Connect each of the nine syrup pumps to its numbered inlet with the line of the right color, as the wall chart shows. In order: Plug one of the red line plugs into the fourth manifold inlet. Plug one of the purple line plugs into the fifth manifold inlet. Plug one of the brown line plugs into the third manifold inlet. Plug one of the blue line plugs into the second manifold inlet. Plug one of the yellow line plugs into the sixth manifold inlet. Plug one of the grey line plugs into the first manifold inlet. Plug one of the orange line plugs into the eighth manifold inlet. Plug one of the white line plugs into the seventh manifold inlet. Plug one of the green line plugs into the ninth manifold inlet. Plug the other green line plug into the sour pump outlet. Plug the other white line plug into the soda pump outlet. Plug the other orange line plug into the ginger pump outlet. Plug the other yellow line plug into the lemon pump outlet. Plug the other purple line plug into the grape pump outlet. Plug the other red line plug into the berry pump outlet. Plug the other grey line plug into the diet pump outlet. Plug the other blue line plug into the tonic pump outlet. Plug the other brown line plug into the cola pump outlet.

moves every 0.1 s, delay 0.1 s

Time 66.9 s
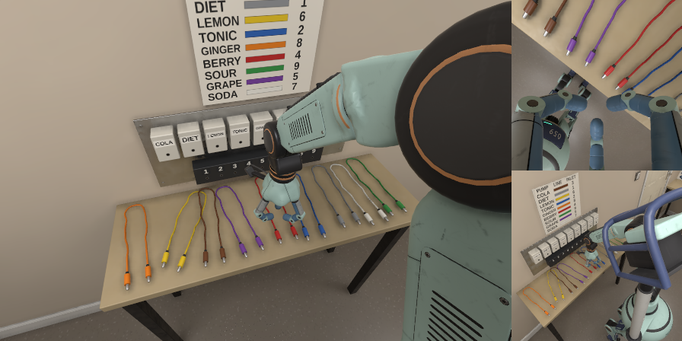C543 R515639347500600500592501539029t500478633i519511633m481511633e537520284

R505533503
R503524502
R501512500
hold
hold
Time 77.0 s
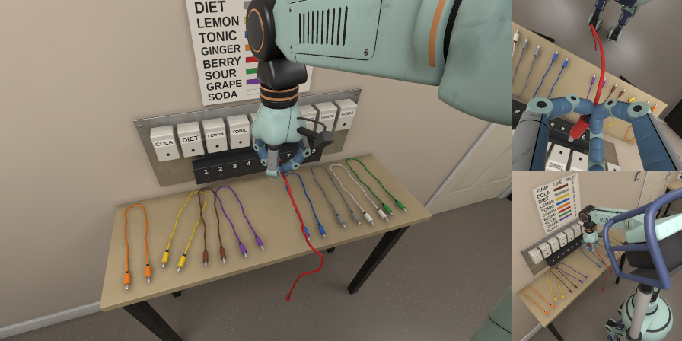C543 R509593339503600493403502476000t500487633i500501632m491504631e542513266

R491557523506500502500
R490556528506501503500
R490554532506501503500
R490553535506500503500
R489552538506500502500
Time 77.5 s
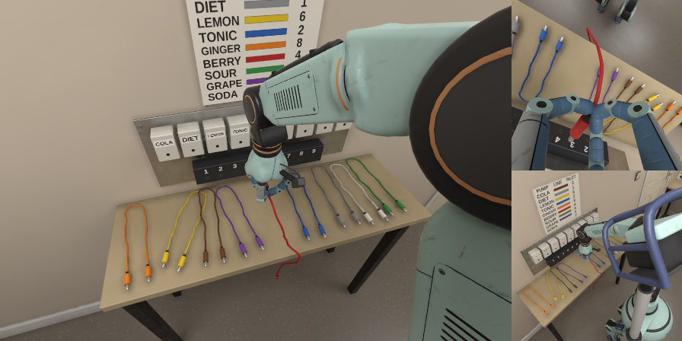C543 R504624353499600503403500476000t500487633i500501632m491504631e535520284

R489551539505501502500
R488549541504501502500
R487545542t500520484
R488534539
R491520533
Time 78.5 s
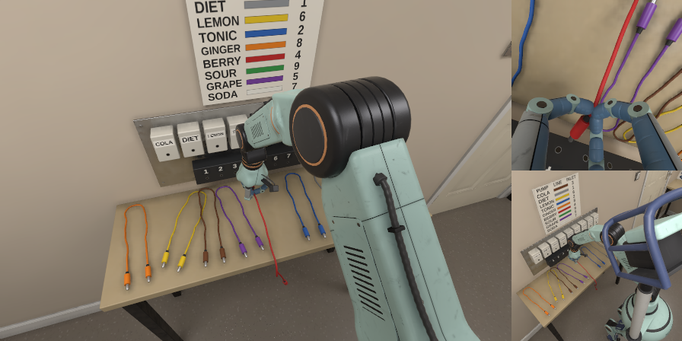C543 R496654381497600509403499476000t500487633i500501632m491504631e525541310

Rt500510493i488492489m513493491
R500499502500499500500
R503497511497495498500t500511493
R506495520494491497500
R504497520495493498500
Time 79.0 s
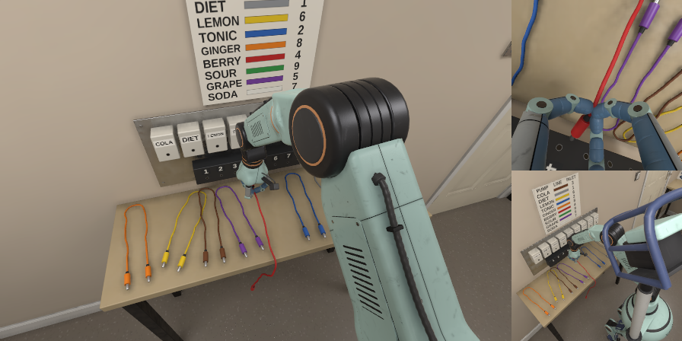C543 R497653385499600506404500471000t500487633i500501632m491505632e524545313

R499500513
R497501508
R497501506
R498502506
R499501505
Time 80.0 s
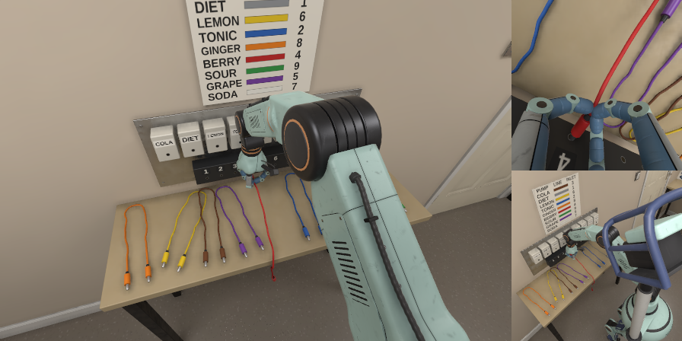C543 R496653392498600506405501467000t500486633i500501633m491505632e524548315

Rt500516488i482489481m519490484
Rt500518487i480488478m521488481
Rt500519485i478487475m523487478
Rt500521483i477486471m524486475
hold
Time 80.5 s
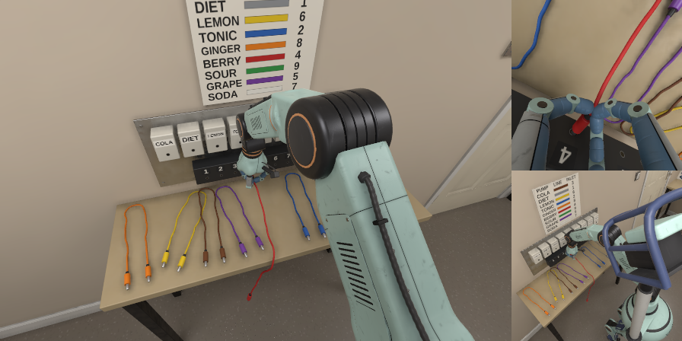C543 R496652392497599511405501467000t500487633i500501632m491505632e524547315

hold
R499499503504500502500
R499500504509500503500
R499500505511500503500
R499500505511500503500
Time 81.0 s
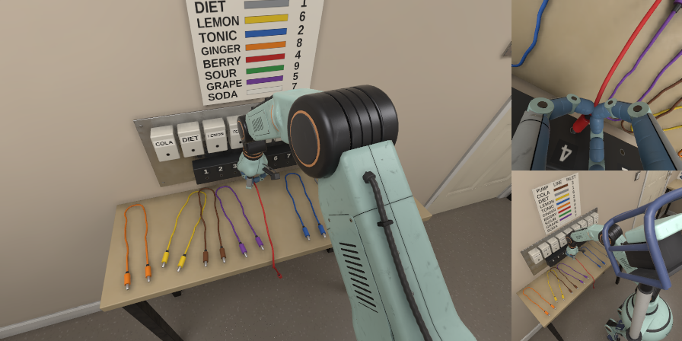C543 R496652393495598518405501468000t500488633i500501632m491505632e525544312

R498499506512500504500m524486475
R498499507512500504500
R498499508512500503500
R498500509512500503500
R497499510508500503500
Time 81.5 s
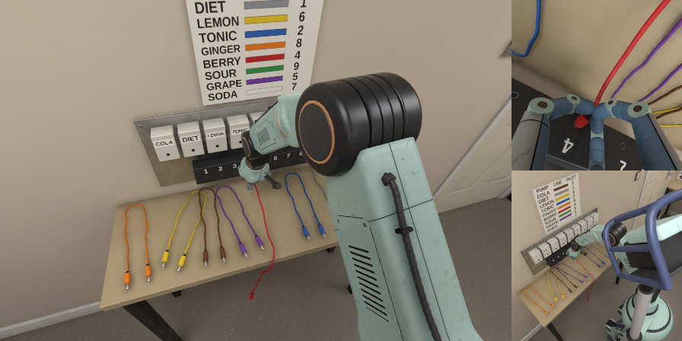C543 R496653394490592538405503468000t500488633i500501632m492505632e526539308

R496499511
R496498512
R495498513
Ri476485472
R496498513
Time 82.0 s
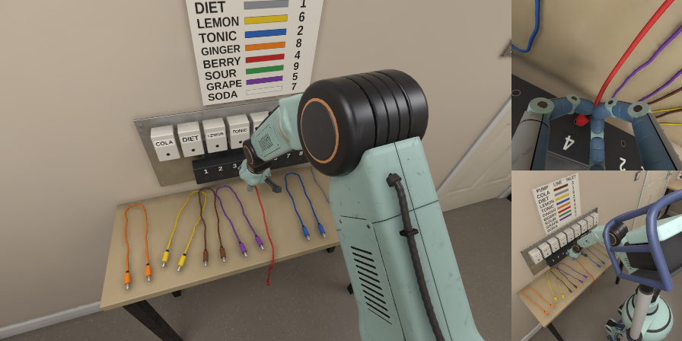C543 R496653395488590542405502468000t500488633i500501632m492505632e526539309

hold
hold
hold
hold
hold
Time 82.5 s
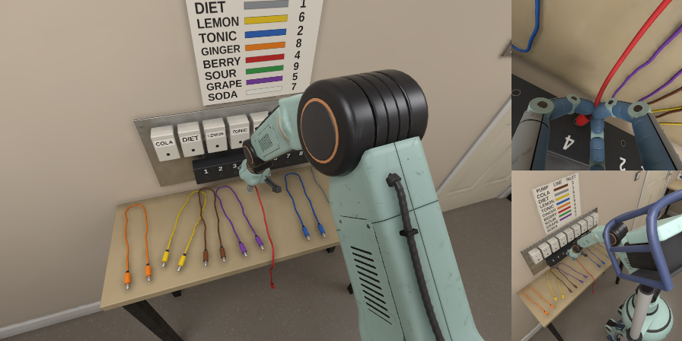C543 R496653395488590542405502468000t500488633i501501632m492505632e526539309

hold
R496499512
R496500511
hold
R495499512
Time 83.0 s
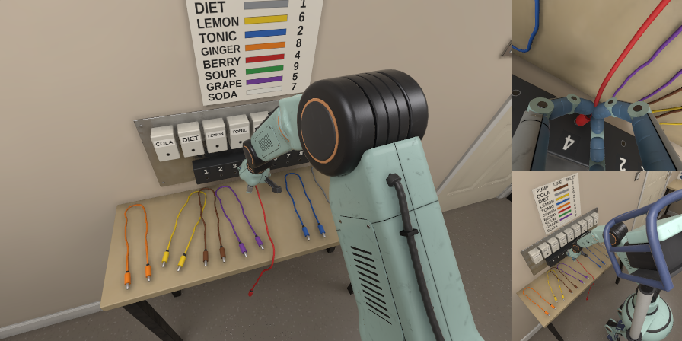C543 R496653395488590542405502468000t500488633i501501632m492505632e526539308

R495499513
hold
R495498513m521486477
hold
hold
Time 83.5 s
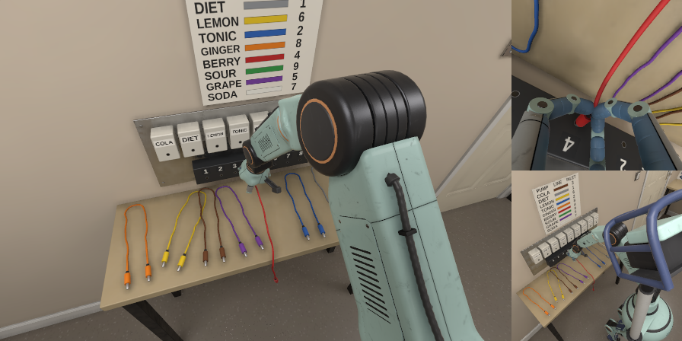C543 R496653395488590542405502469000t500488633i500501632m494505631e526539309

hold
hold
R495499512
R496499511
R496499511
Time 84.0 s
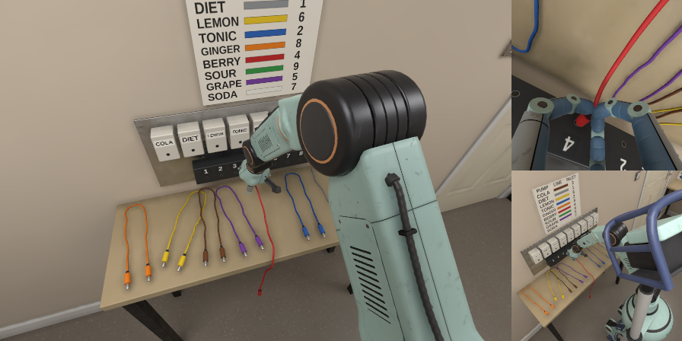C543 R496653395488590542405502469000t500487633i500501632m494505631e526539309

R496499511501499500500
R495499512
R495499513m522486476
hold
hold
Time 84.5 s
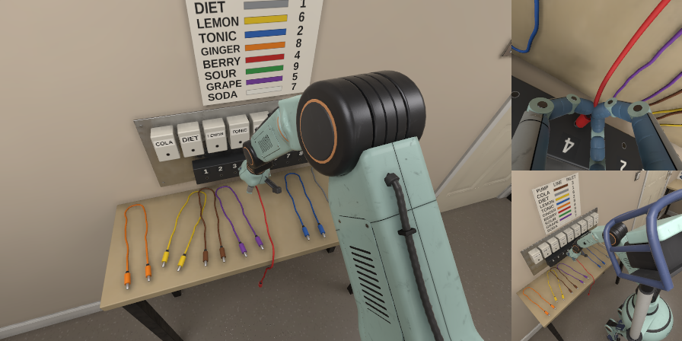C543 R496654395489590542405503468000t500488633i501501632m495505631e526539309

hold
hold
R495498511
R498498504
R501499496500500500500
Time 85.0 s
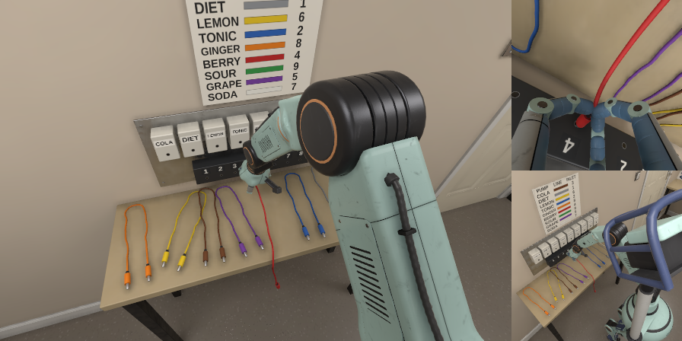C543 R496654395488590542405503468000t500487633i501500632m495504632e526538308

R503500492493500497500t500521483
R502500491487500496500
R502499490485500496500
R502498490486500496500
R502499490486500496500t500519485i478488475m520486478
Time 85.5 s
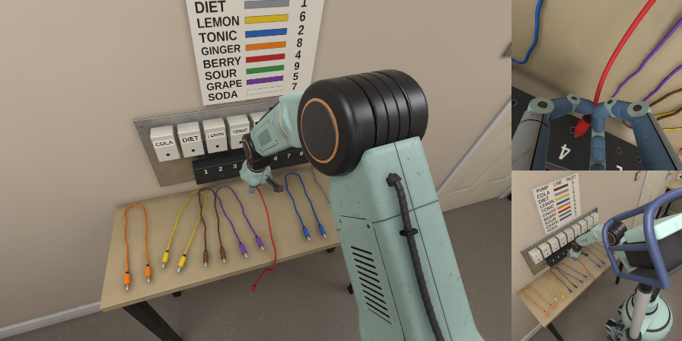C543 R498653389493596526405502468000t500488633i501500632m495506632e526540308

R502499490487500496500i478488476m519486479
R502499490487500497500t500517487i480489479m517487481
R502499491487499497500t500515489i482490482m515488484
R502499495t500513491i484491485m513489487
R501500499498500499500t500511493i487493489m511491491
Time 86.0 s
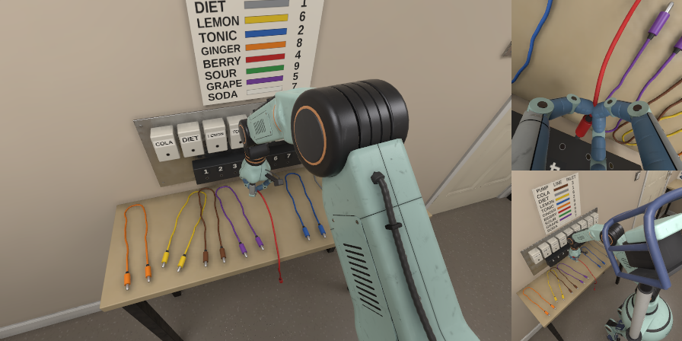C543 R499653383499600503406500467000t500487633i501500632m494507632e525544312

hold
R500500500499500500500t500512492i487493488m511490490
Ri486492487m512490489
hold
hold
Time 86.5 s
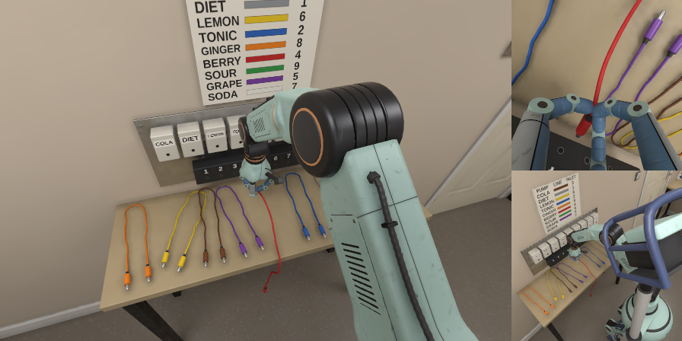C543 R499653383499600502406500467000t500487634i501500633m494507633e525544312

Rt500513491i486492486
R499500501501501500500i485492486m513489488
R498501506505504502500t500514490i484491485m514489487
R498501511509507503500i484491484
R498501513512509504500m515488486
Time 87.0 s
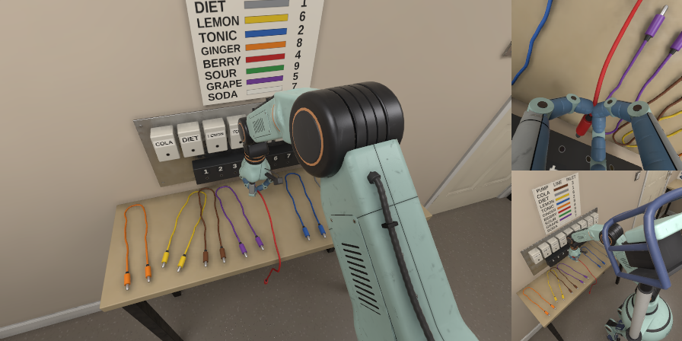C543 R498653385498600507404500471000t500487634i501500633m494507632e525543311

R497501513511509504500t500515489i483491483
R496502513507506503500m515488485
R496502511i482490482m516488485
R497502509501500500500t500516488i482490481m516487484
R497502507
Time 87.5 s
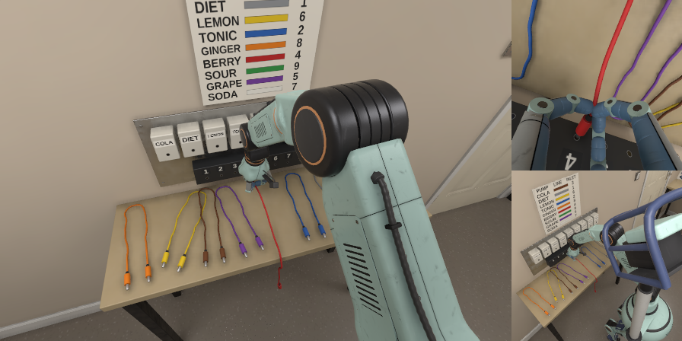C543 R497654392495598520402498481000t500487634i501500633m494507632e525544312

R497502505i481490480m517487483
R498501504t500517487m518487482
R498500504t500518487i479489478m519486481
R499499505t500520485i478488475m521485478
R499497504t500521483i476487471m522484475
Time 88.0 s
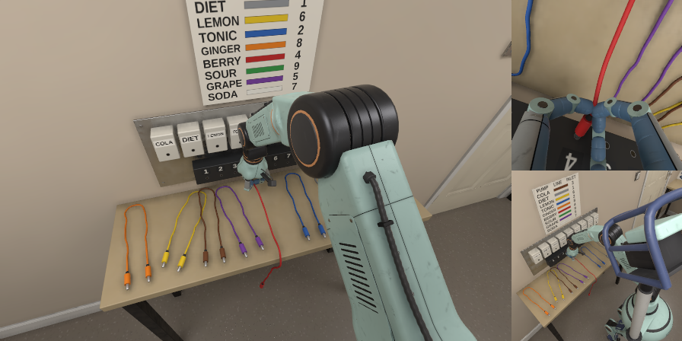C543 R496655394495598520402499481000t500488633i500500632m496506632e524545313

R500496504
R499495504501500501500m521484475
R499495504502500501500t500521483
R499497503503500501500
R499498503504500501500
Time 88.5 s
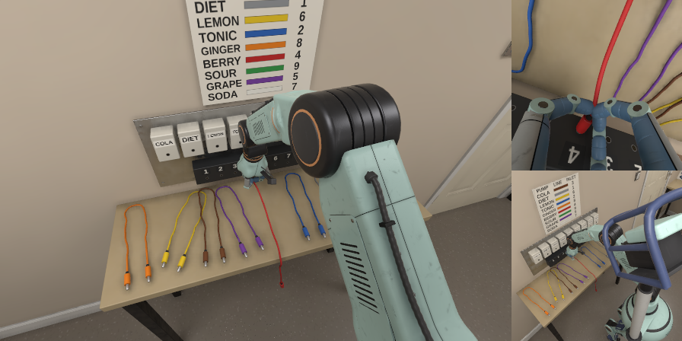C543 R496653395494597522402498481000t500488633i500500632m497506632e525544312

Rm520484475
hold
hold
hold
hold
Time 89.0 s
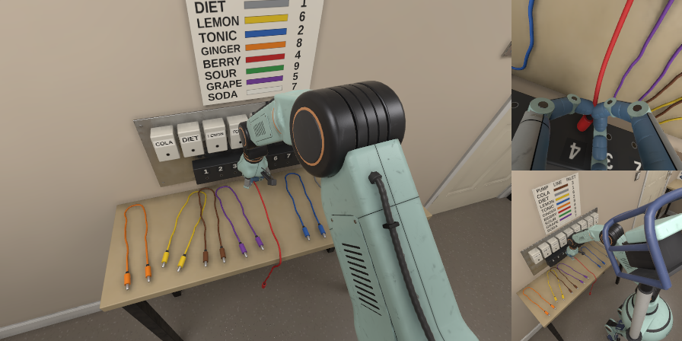C543 R496653395493597525402498481000t500488633i500500632m498507632e525544312

R499500504505499501500
R498501506511499503500
R498500507513500504500i476487473
R498499508512500504500
R497500509508500502500
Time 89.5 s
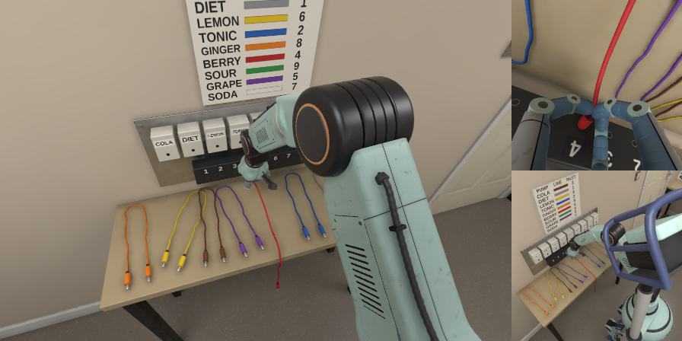C543 R495653397490592538402497481000t500488633i501500632m498509632e526540310

R497499510t500519485i478488476m517483478
R497499508t500517488i480489480m515484482
R497499508t500515490i483491484m512486486
Rt500513492i486492488m509487489
R497499508t500510494i489494491m506489492
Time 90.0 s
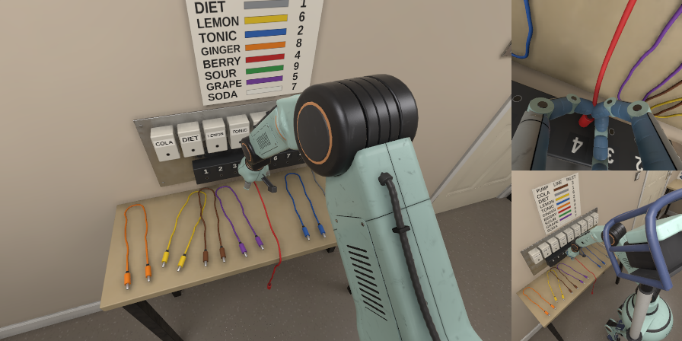C543 R495653398489590542402497481000t500487633i501500632m498509632e526541310

Rt500508496i492496494m503491495
Rt500506497i495498497m500493497
hold
hold
hold
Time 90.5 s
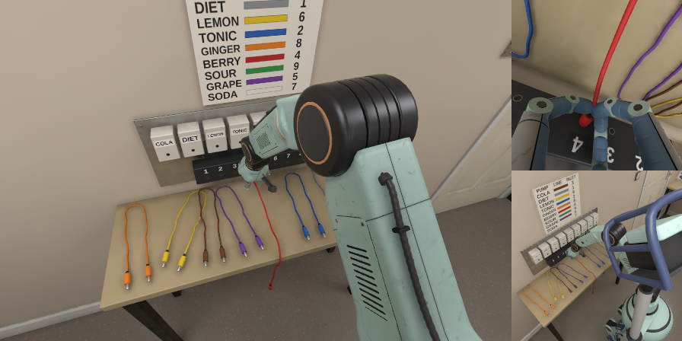C543 R495653398489590542402497481001t500486633i502500632m495509633e526541310

hold
hold
hold
Ri492497496m503494497
Rt500508496i492497495m504494496
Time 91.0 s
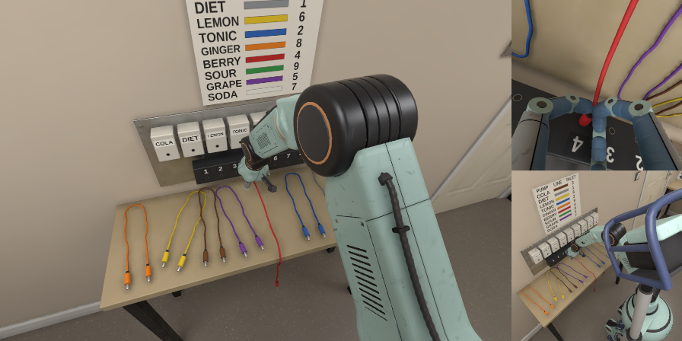C543 R495653398489590542402497481000t500486633i502500632m495507632e526541310

Ri491496495m504493495
Ri492497495m503494496
Rt500506497i493497497m502495497
hold
hold
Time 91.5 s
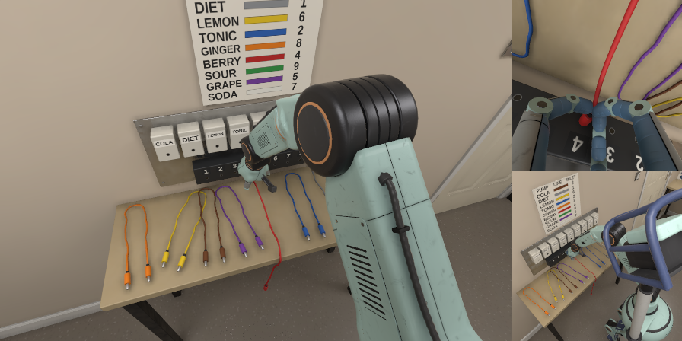C543 R495653398489590542402497481000t500486633i502500632m496506632e526541310

hold
hold
hold
hold
hold
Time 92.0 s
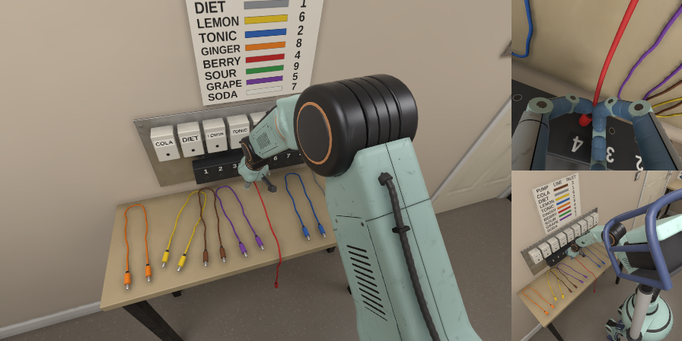C543 R495653398489590542402497481000t500486633i502500632m496506632e526541310

hold
hold
hold
hold
hold
